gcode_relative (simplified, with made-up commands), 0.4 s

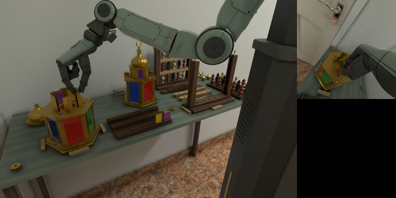R 74 601 192, -3 4 -100, -50 86 5, 0, tips 19 44 148, 22 66 150, 8 54 76, -13 52 67. Base. Camera -457 284 423, 89 12 -43, 13 -99 -1

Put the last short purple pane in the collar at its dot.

G91 G1 X27.9 Y-54.2 Z10.7 A-0.6 B-0.2 C-15.4 S5.6
M100 (thumb) 0.4 -4.9 1.0
M100 (index) -0.1 6.2 -0.1
M100 (middle) 0.1 -4.0 8.7
M100 (ring) 0.0 -3.3 10.4
